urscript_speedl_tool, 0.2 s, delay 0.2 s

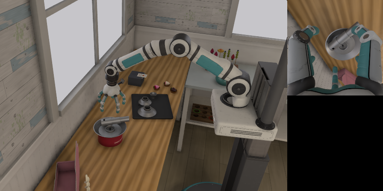R -149 1000 1471, -4 100 7, -2 7 -100, 136, tips 0 -75 147, 73 -24 147, 45 62 147, -45 61 147, -72 -23 147. Base. Camera 2004, 3 53 84, 100 -5 0

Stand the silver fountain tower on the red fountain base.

speedl(in_tool([0.084, -0.019, 0.014, 0.15, -0.67, 0.02]), a=5)
rq_move(80)
set_thumb([0.000, 0.024, 0.000])
set_index([-0.029, 0.009, 0.000])
set_middle([-0.020, -0.027, 0.000])
set_ring([0.016, -0.027, 0.000])
set_little([0.032, 0.009, 0.000])
set_base([0.000, 0.000, 0.00])
